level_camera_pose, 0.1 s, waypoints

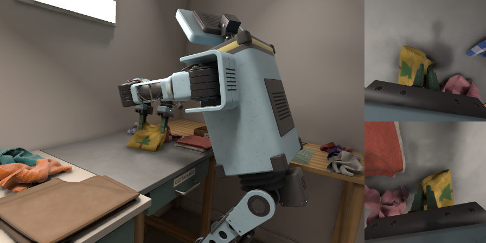R -78 284 1173, -7 98 -20, -36 -21 -91, 8. L -196 284 1215, -7 98 -20, 35 21 91, 9. Base. Camera 1192, 1 19 98, 100 -7 0
R481571543493598480464479409008 L451571554493598480535521591009 B500500500

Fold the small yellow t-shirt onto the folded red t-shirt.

R479565540494598481463480409007 L450565551493598481535521591006
